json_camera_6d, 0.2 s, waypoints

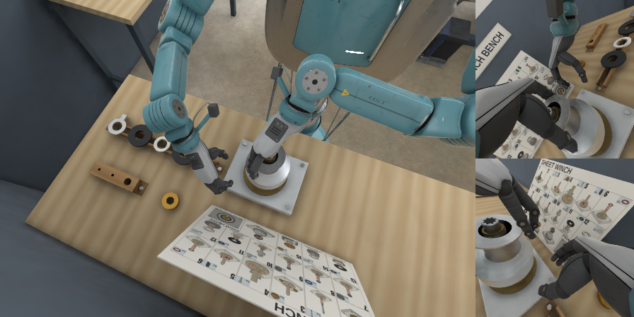R -31 30 635, 47 10 88, 11 98 -17, 55, tips 15 12 125, 22 82 126, 5 82 126. L 71 -7 584, 8 38 92, 68 -70 23, 95, tips 15 8 124, 21 -101 126, 4 -101 125. Base. Camera 725, -4 -36 -93
{"right": {"position": [-0.031, 0.030, 0.635], "rotation": [0.877, -0.175, -0.448, 0.108, 0.979, -0.172], "gripper": 0.055, "thumb": [0.015, 0.012, 0.125], "index": [0.022, 0.082, 0.126], "middle": [0.005, 0.082, 0.126]}, "left": {"position": [0.071, -0.007, 0.584], "rotation": [-0.730, -0.606, 0.315, 0.678, -0.699, 0.227], "gripper": 0.095, "thumb": [0.015, 0.008, 0.124], "index": [0.021, -0.101, 0.126], "middle": [0.004, -0.101, 0.125]}, "base": [0.000, 0.000, 0.000]}

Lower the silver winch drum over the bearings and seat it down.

{"right": {"position": [-0.031, 0.030, 0.635], "rotation": [0.877, -0.175, -0.448, 0.108, 0.979, -0.172], "gripper": 0.055, "thumb": [0.015, 0.011, 0.125], "index": [0.022, 0.082, 0.126], "middle": [0.005, 0.082, 0.126]}, "left": {"position": [0.072, -0.007, 0.585], "rotation": [-0.730, -0.606, 0.315, 0.678, -0.700, 0.226], "gripper": 0.093, "thumb": [0.015, 0.008, 0.124], "index": [0.022, -0.102, 0.126], "middle": [0.004, -0.101, 0.125]}, "base": [0.000, 0.000, 0.000]}
